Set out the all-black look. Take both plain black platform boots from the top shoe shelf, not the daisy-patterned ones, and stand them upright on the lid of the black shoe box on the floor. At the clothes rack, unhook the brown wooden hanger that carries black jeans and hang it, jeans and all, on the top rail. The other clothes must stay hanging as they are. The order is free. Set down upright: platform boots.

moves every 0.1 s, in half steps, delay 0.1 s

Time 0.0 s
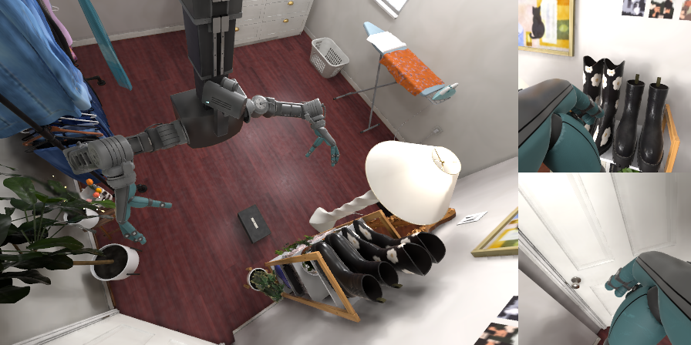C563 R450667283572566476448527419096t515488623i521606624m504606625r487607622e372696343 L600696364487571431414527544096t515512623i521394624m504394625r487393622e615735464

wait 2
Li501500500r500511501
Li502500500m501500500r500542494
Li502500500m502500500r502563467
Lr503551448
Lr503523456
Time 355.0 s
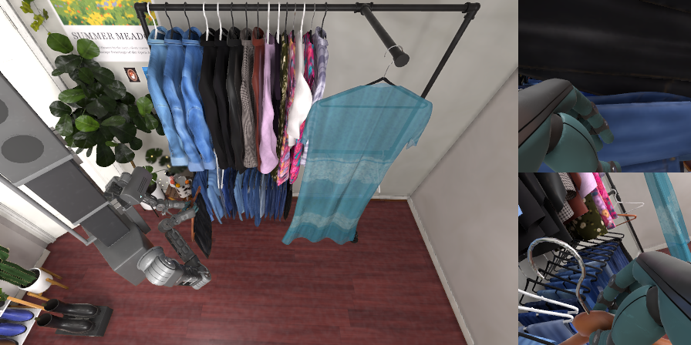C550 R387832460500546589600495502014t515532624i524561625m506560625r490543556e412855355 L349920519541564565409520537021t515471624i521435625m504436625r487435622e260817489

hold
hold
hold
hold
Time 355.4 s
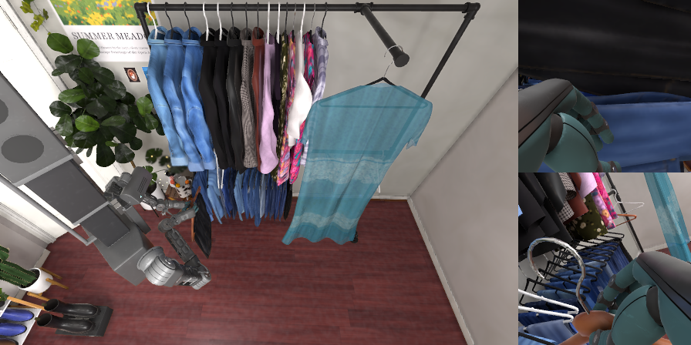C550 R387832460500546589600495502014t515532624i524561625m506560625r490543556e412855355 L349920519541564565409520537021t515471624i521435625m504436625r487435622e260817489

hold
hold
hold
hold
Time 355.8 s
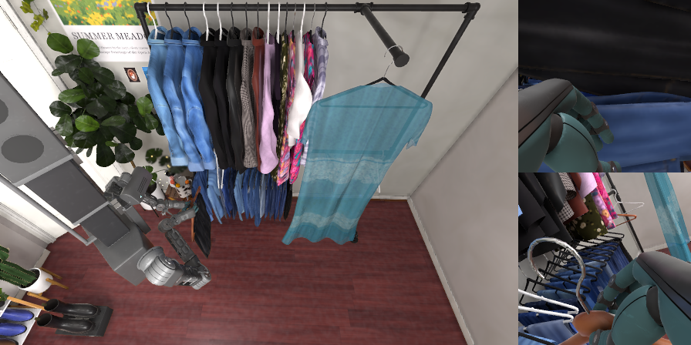C550 R387832460500546589600495502014t515532624i524561625m506560625r490543556e412855355 L349920519541564565409520537021t515471624i521435625m504436625r487435622e260817489

hold
hold
hold
hold
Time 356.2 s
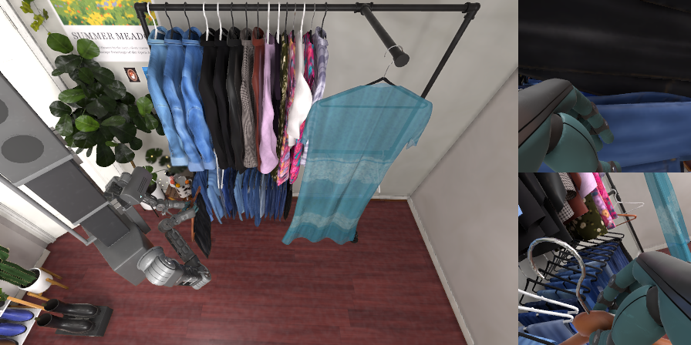C550 R387832460500546589600495502014t515532624i524561625m506560625r490543556e412855355 L349920519541564565409520537021t515471624i521435625m504436625r487435622e260817489

hold
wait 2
R506498501 L503502490502496499500
R510498503 L503506478502492499500
R515496503 L503512462502486499500
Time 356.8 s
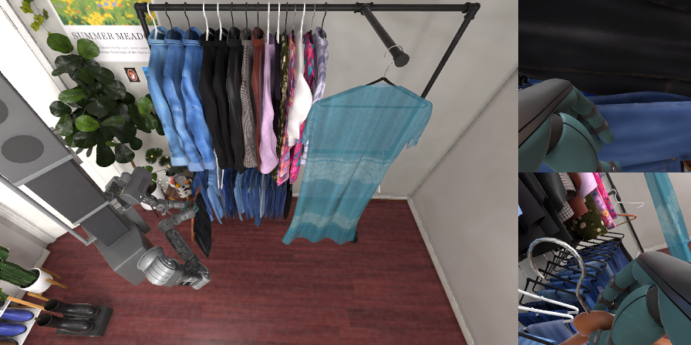C550 R387832460500546589600495502014t515532624i524561625m506560625r490543556e412855355 L349920518540564566409520536021t515471624i521435625m504436625r487435622e260817488

R518496504 L504514454504482499500
R519496505 L505516451504478499500
R519496505 L506516449504478499500
R519496505 L510518454504478499500
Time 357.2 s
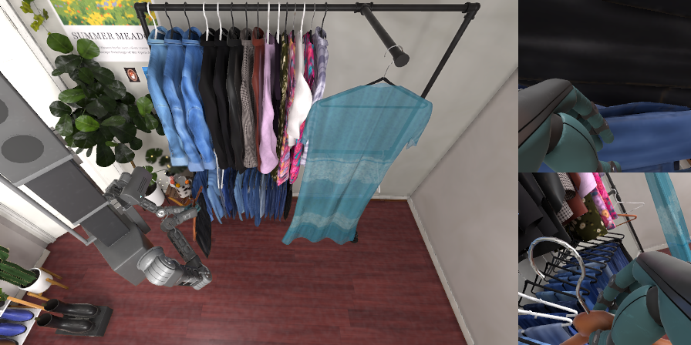C550 R391832461500546589600495502014t515532624i524561625m506560625r490543556e413855354 L350923510532562572405520524021t515471624i521435625m504436625r487435622e260823485

R519498505 L514518459504478499500
R519498505 L518518465503480500500
R519496505 L521518471503482500500
R519496505e518494496 L524516479503482500500
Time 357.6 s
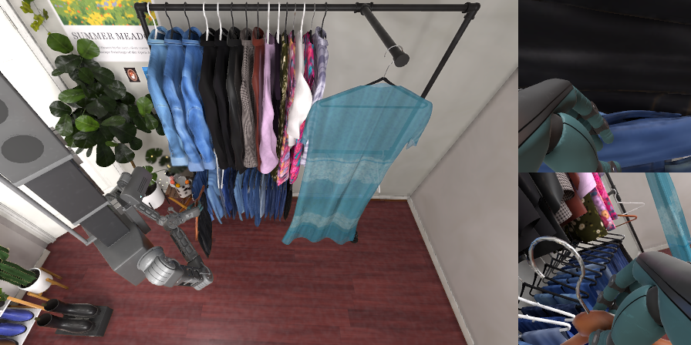C550 R394832462500546589600495502014t515531624i524561625m506559625r490543556e415854353 L352927501520560577403520510021t515471624i521435625m504436625r487435622e263831480

R522496506e518494496 L525518483502480499500
R522496506e515496496 L528518483502480499500
R519496505 L528518483503482500500
R515496503 L523514487503486500500
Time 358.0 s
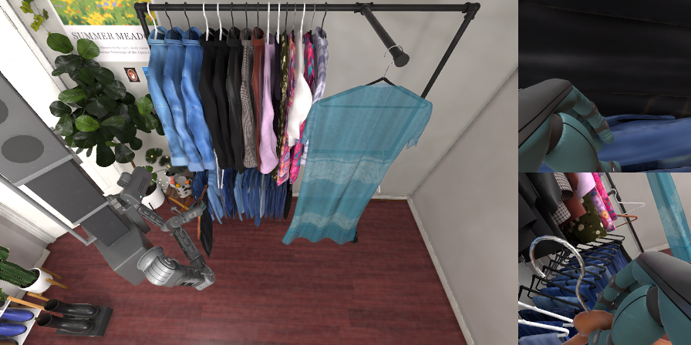C550 R399832463500546589600495502014t516531624i524561625m506559625r490543556e418853353 L356931497509559580402521496021t515471624i521435625m504436625r487435622e270839475

R511496504 L515510490502490499500
hold
R501496502
hold
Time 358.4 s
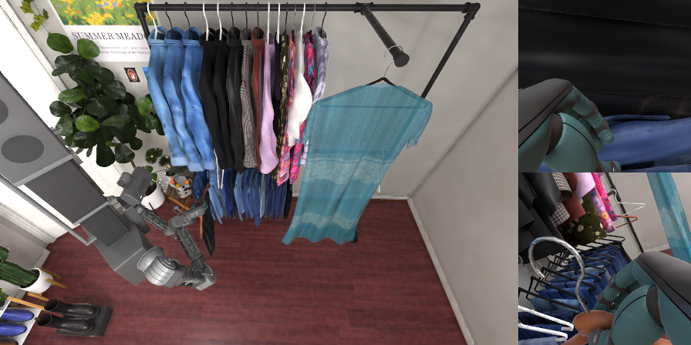C550 R401832464500546589600495502014t515532624i524561625m506559625r490543556e419853353 L359933494503558582403521489021t515471624i521435625m504436625r487435622e274843472

hold
L503500500
hold
hold
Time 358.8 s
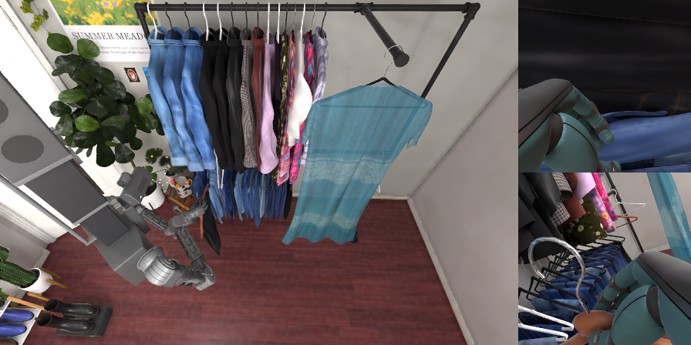C550 R401832464500546589600495502014t515532624i524561625m506560625r490543556e419853353 L359933494503558582403521489021t515471624i521435625m504436625r487435622e274843472

hold
R502498499501500502500
hold
hold
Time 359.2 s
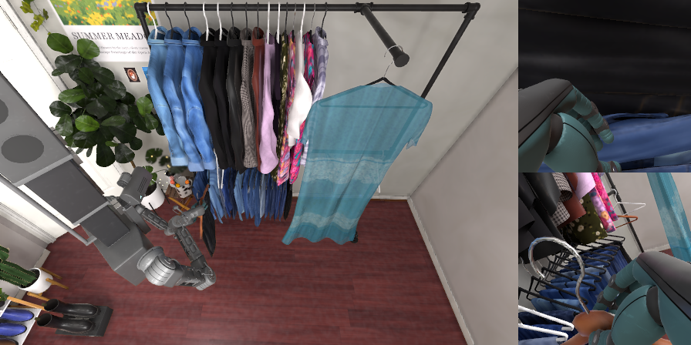C550 R401832464500545589600495502014t515532624i524561625m506559625r490543556e419853352 L359933495503558582403521489021t515471624i521435625m504436625r487435622e274843472

hold
hold
hold
hold
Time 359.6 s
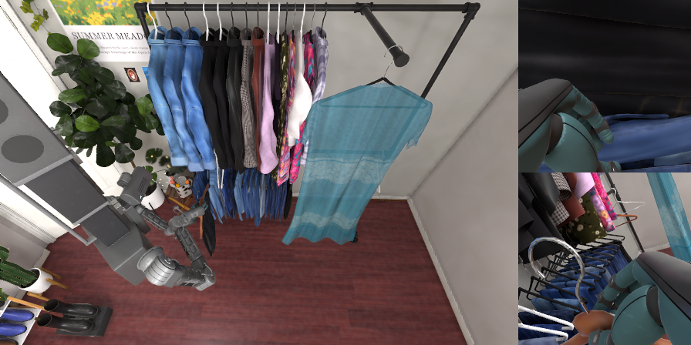C550 R401832464500545589600496502014t515532624i524561625m506559625r490543556e419853352 L359933495503558582403521489021t515471624i521435625m504436625r487435622e274843472

hold
R500496500
hold
hold
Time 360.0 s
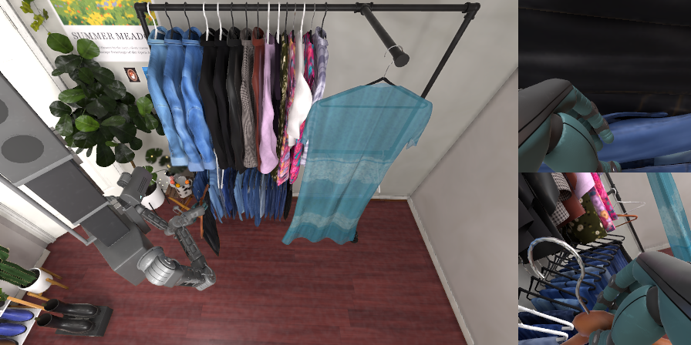C550 R401832464500545589600496502014t515532624i524561625m506560625r490543556e419853352 L359933494503558582403521489021t515471624i521435625m504436625r487435622e274843472

Rt504529488m500488494
hold
hold
hold
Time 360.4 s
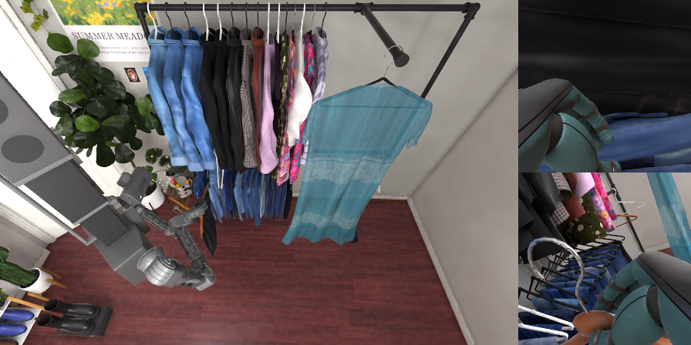C550 R401832464500545589600496502014t515532624i524561625m506560625r490543556e419853352 L359933494503558582403521489021t515471624i521435625m504436625r487435622e274843472

hold
hold
hold
hold
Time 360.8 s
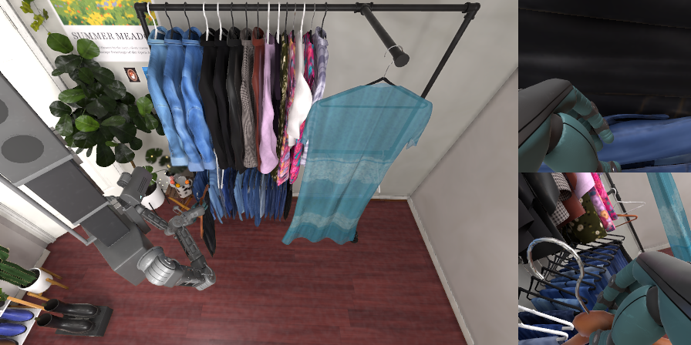C550 R401832464500545589600496502014t515532624i524561625m506560625r490543556e419853352 L359933494503558582403521489021t515471624i521435625m504436625r487435622e274843472

hold
hold
hold
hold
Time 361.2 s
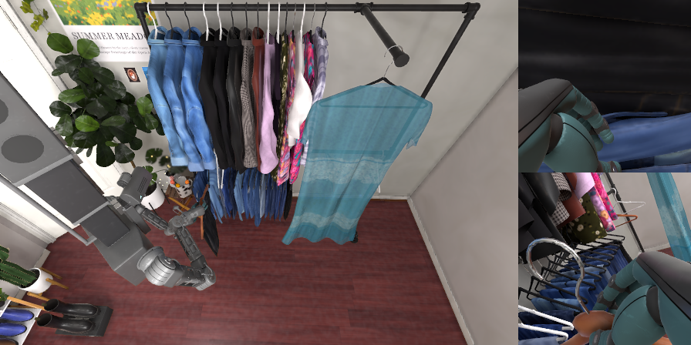C550 R401832464500545589600496502014t515532624i524561625m506560625r490543556e419853352 L359933494503558582403521489021t515471624i521435625m504436625r487435622e274843472

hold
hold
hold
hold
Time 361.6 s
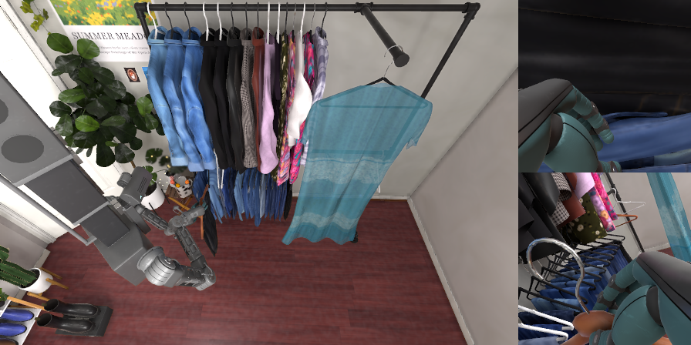C550 R401832464500545589600496502014t515532624i524561625m506560625r490543556e419853352 L359933494503558582403521489021t515471624i521435625m504436625r487435622e274843472

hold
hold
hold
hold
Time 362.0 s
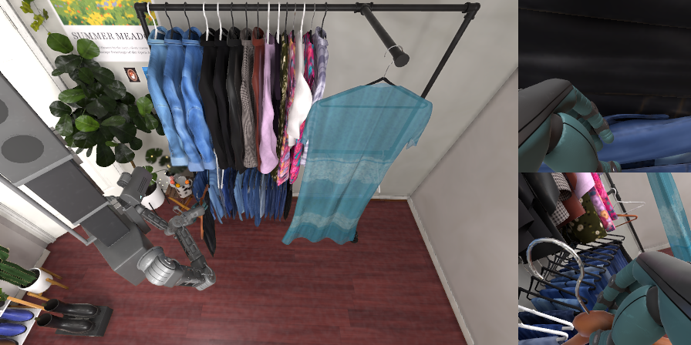C550 R401832464500545589600496502014t515532624i524561625m506560625r490543556e419853352 L359933494503558582403521489021t515471624i521435625m504436625r487435622e274843472

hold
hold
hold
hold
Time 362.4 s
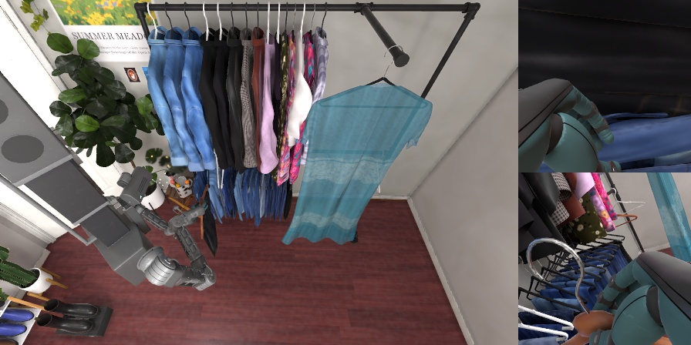C550 R401832464500545589600496502014t515532624i524561625m506560625r490543556e419853352 L359933494503558582403521489021t515471624i521435625m504436625r487435622e274843472

R497496502
R492498506
R487498513
R482498516
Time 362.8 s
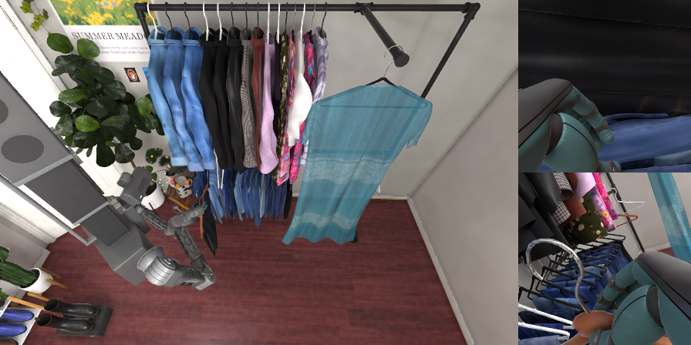C550 R400832465500545589600496502014t515532624i524561625m506560625r490543556e418853353 L360933494503558582403521489021t515471624i521435625m504436625r487435622e274843472

R481498518
R481500518e492500519
R481500518e493500521
R481500518
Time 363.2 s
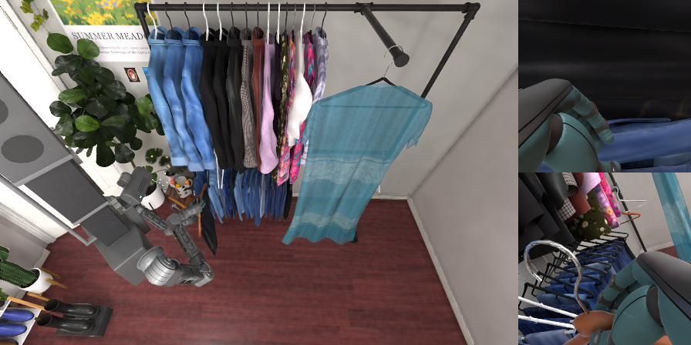C550 R396832469500545589600496502014t514532624i524561625m506560625r490543556e415853357 L359933494503558582403521489021t515471624i521435625m504436625r487435622e274843472

R482506516t506529488
R483510514
R487514510
R492514506
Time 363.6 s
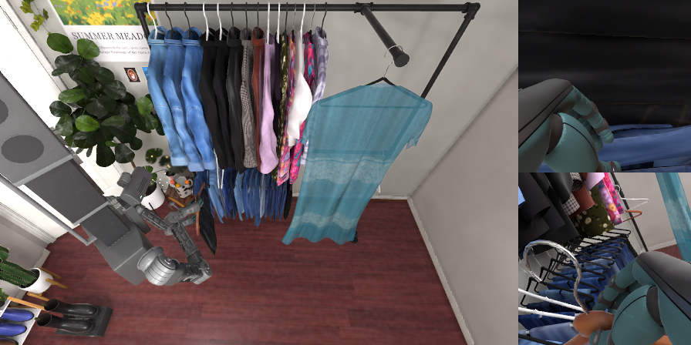C550 R392834472500545589600496502014t515532624i524561625m506560625r490543556e413854361 L359933495503558582403521489021t515471624i521435625m504436625r487435622e274843472

R497518505502498499500
R498518501
R502520499500500500500
R502520499
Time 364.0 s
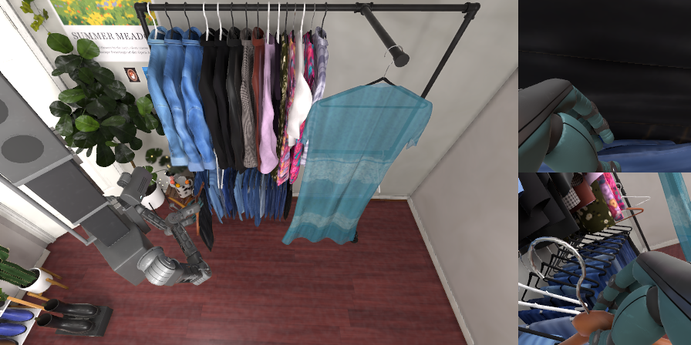C550 R391839473500545589600495503014t515532624i524561625m506560625r490543556e412854360 L359933495503558582403521489021t515471624i521435625m504436625r487435622e274843472

R500518500e505500493
R500518500e506500495
R503518500
R502520499
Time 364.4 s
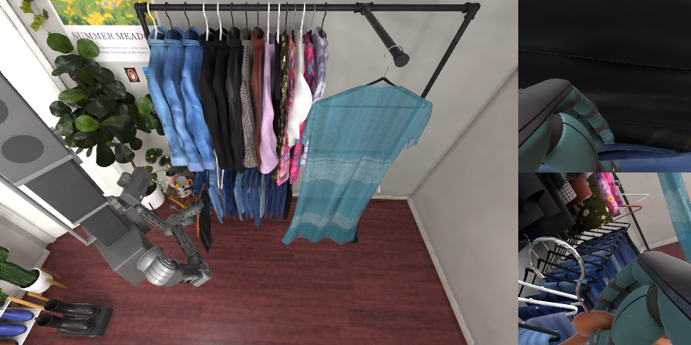C550 R391843473500545589600496503014t515532624i524561625m506560625r490543556e412855358 L360933494504558582403521489021t515471624i521435625m504436625r487435622e274843472

R500518500
R500518500
R500516500
R500510500
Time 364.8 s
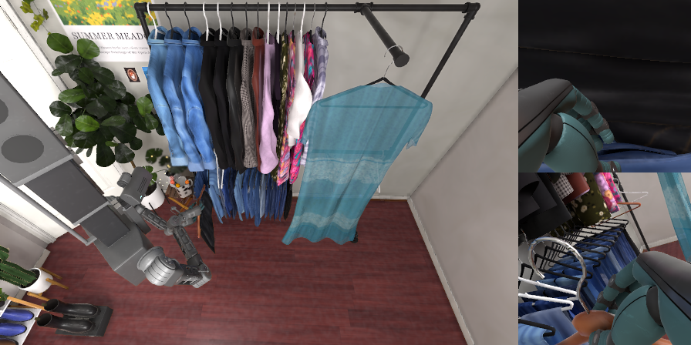C550 R391848473500545589600496503014t515532624i524561625m506560625r490543556e412855357 L359933495503558582403521489021t515471624i521435625m504436625r487435622e274843472

R500504500
hold
hold
hold
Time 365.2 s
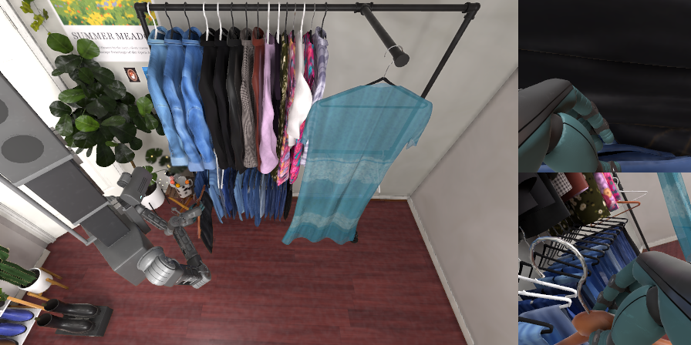C550 R391849473500545589600496503014t515532624i524561625m506560625r490543556e412855356 L359933495503558582403521489021t515471624i521435625m504436625r487435622e274843472

hold
hold
hold
hold
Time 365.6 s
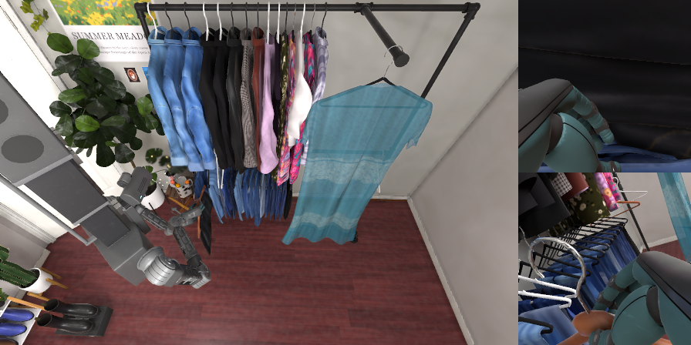C550 R391849473500545589600496503014t515532624i524561625m506560625r490543556e412855356 L359933494503558582403521489021t515471624i521435625m504436625r487435622e274843472

hold
hold
hold
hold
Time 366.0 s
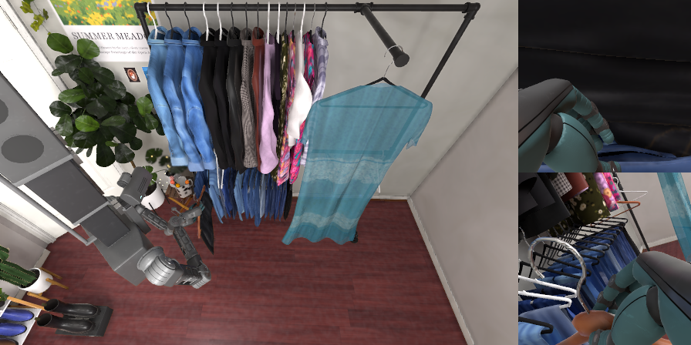C550 R391849473500545589600496503014t515532624i524561625m506560625r490543556e412855356 L359933494503558582403521489021t515471624i521435625m504436625r487435622e274843472

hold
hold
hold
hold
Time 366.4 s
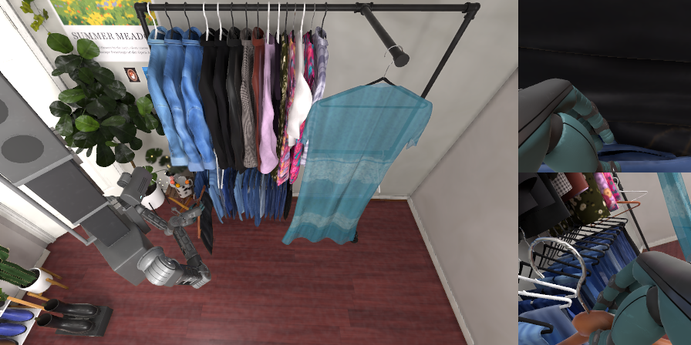C550 R391849473500545589600496503014t515532624i524561625m506560625r490543556e412855356 L359933494503558582403521489021t515471624i521435625m504436625r487435622e274843472

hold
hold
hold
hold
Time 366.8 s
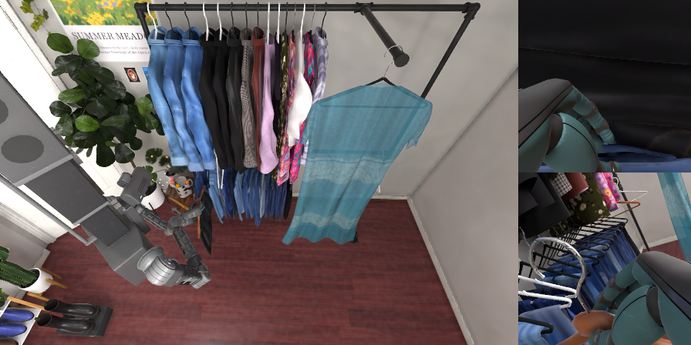C550 R391849473500545589600496503014t515532624i524561625m506560625r490543556e412855356 L359933494503558582403521489021t515471624i521435625m504436625r487435622e274843472

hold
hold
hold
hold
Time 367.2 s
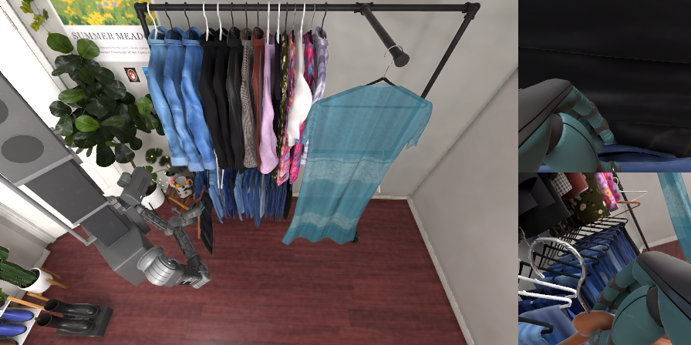C550 R391849473500545589600496503014t515532624i524561625m506560625r490543556e412855356 L359933494503558582403521489021t515471624i521435625m504436625r487435622e274843472

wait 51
R500494500 L500504500
Rm499487493e505510506 L500514500e505512503
Re506522511 L500524500e504524505
Re501530512 L501528502e500532503
Re500532513 L498532501e500534500
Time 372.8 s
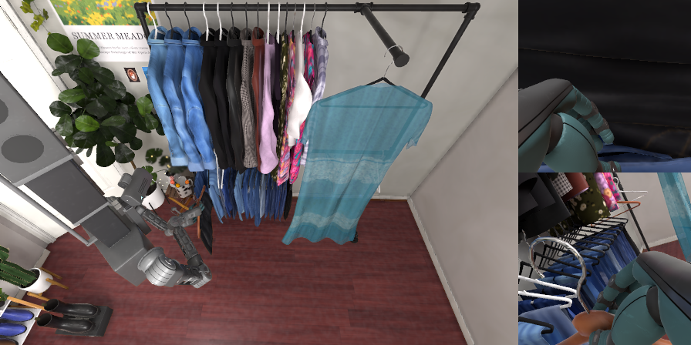C550 R391849473500545589600496503014t515532624i524561625m506560625r490543556e412858357 L360936494504558582403522489021t515471624i521435625m504436625r487435622e275846472

R500496500e500530513 L500534500e500534500
Re500528513 L501528502e500530500
R503498500e500520510 L501520502e500522500
Re501512504 L501512502e500514500
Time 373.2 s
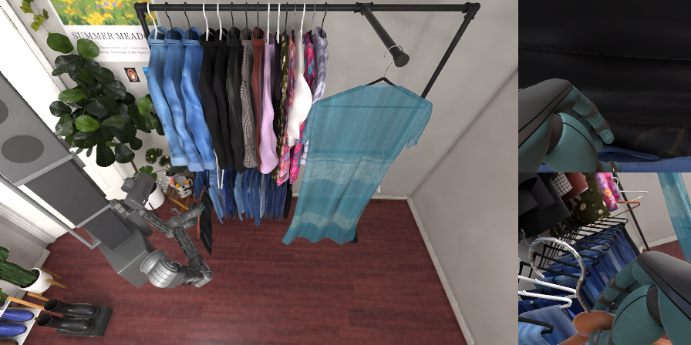C550 R391849473500545589600496503014t515532624i524561625m506560625r490543556e412864360 L359942494503558582403521489021t515471624i521435625m504436625r487435622e274853472

R500498500
hold
L500500500
hold
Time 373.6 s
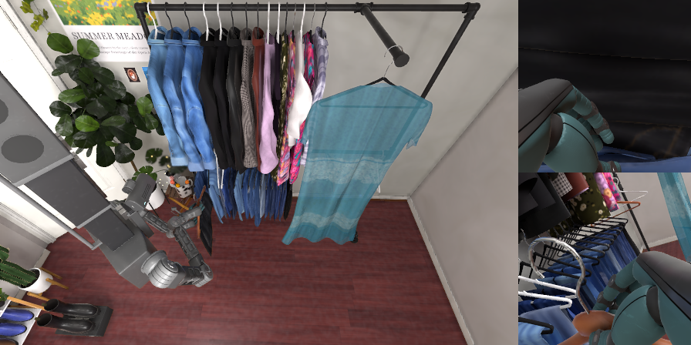C550 R391849473500545589600496503014t515532624i524561625m506560625r490543556e412866360 L360944494503558582403521489021t515471624i521435625m504436625r487435622e274854472

hold
R500492500 L495502504500504500500t500498500i500501500m500501500r500501500
R499482498 L491502507498512501500t501493498i500504499m500502499r500502500
R499472498 L483502511498520501500t500497500i500502500
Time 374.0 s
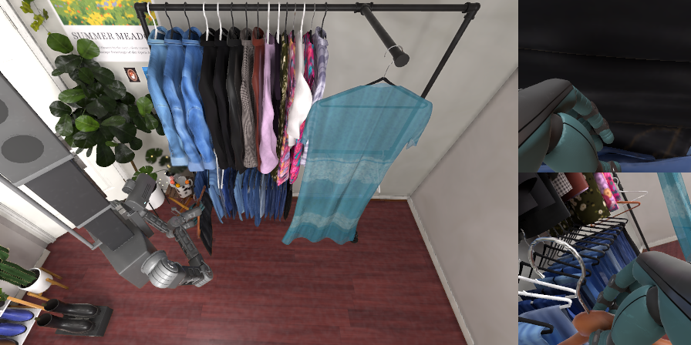C550 R391849473500545589600495503014t515532624i524561625m506560625r490543556e412866361 L359944494504558582403521490020t515471624i521435625m504436625r487435622e274854473

R497466500 L478502514496526501500t501491498i500505499m500503499r500503500
R497464500 L477502516496528501500t500501500i500500501m500500501
R499464498e500494520 L480504516496528501500t500491497i500505498m500503499r500503500
R499462496e500492520 L484506515496528501500t499502501i500499500m500499500
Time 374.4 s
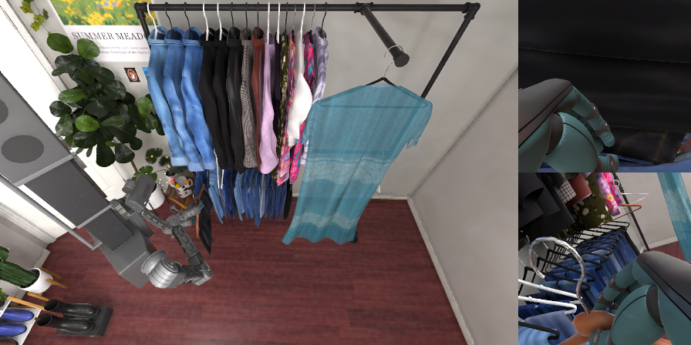C550 R391843473500545589600496503014t515532624i524561625m506560625r490543556e411865363 L356945497518560578402520506010t516464623i521440625m504438625r487438622e269848477

R498462494e498494520 L488506517496526501500t500492498i500505498m500502499r500502500
R497466492e497496515 L492504516496524501500t499505502i500499501m500500501
R493472488e496496511 L497504515497522502500t500497499i500501500m500502500r500502500
R492478483 L500506516497518502500t500503503i500499502m500503501
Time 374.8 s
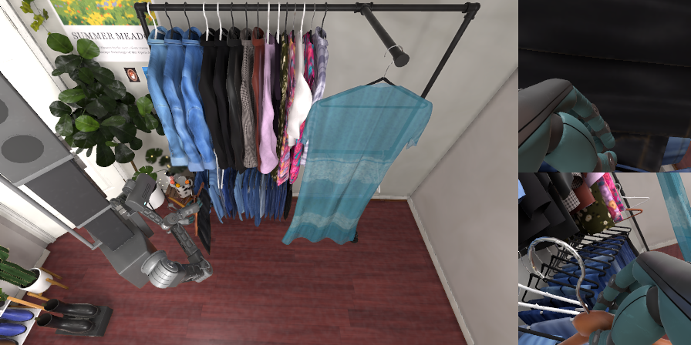C550 R390836472500545589600496503014t515532624i524561625m506560625r490543556e411864366 L353946500532562572405520525005t515461622i521442624m504439624r487441622e267844481

R491486479 L504506515496516501500t500499500i500499500m500501500r500502500
R491490476 L505506513496516501500t501490497i500506498m500503499
R490494477 L505504513497516502500t500499500i500501500m500501500r500502500
R490494477 L505504513498516501500t501494498i500504499m500502499
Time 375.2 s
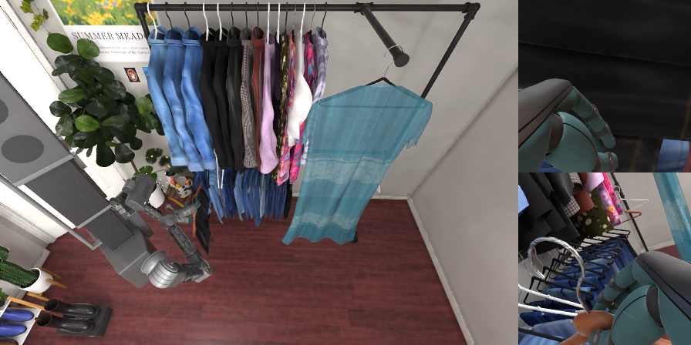C550 R388833468500545589600496503014t515532624i524561625m506560625r490543556e410864366 L354947502540564566409519536003t515460623i521442624m504442625r487443622e268841483

R490496477 L505504513498516501500t499503503i500500502m500503501r500505500
R490496477 L505504513496514501500t499501502i500502501m500504501r500505500
R491496479e502500496 L505504513496514501500t499501502i500502501
R494494482 L503506510498512501500t500498500i500506500m500505500
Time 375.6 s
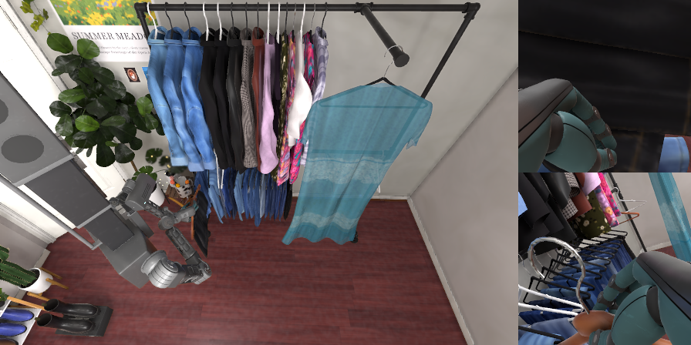C550 R386832463500545589600495503014t515532624i524561625m506560625r490543556e409865364 L355948505546566559413519546000t515459624i521444626m504445625r487447622e272840486

R495494487 L503504508498508501500t501492497i500505498m500502498r500501500
L502502503498504501500t502481492i499511495m500505497
Lt502478491i499512494m500505497
Lt502489496i499507497m500503499
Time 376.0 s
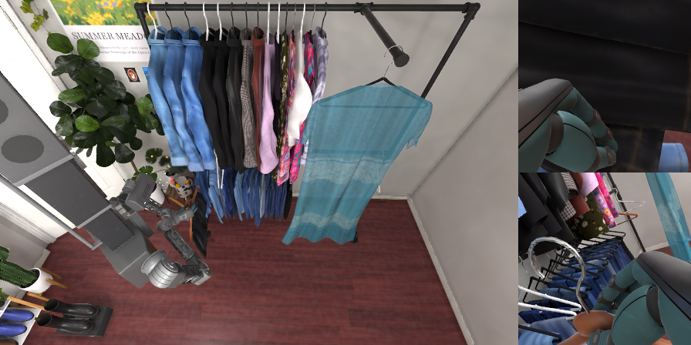C550 R385832460500545589600495503014t515532624i524561625m506560625r490543556e410866363 L356949506549567555416519551000t515457624i521448626m504448624r487449622e274839487

Lt501499500i500502500m500500501
R502498499500502500500
R502500493 L496498495499498498500
R504504489500504500500 L490494490
